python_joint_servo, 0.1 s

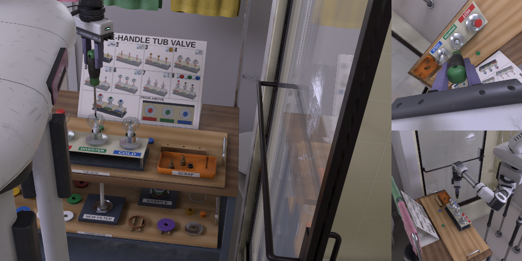R joints -31 109 66 112 62 104 133, 585 -196 1163, -1 1 -100, 66 75 0, 31. Torso joints 671. Base. Camera -644 -339 1700, 85 -10 -52, -8 -99 7
arm.servo_j([-0.545, 1.904, 1.145, 1.947, 1.084, 1.823, 2.321])
arm.gripper.move(0.031)
torso.move(0.671)
base.move(0.000, 0.000, 0.000)

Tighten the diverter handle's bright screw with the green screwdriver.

arm.servo_j([-0.545, 1.908, 1.142, 1.941, 1.081, 1.826, 2.316])
arm.gripper.move(0.021)
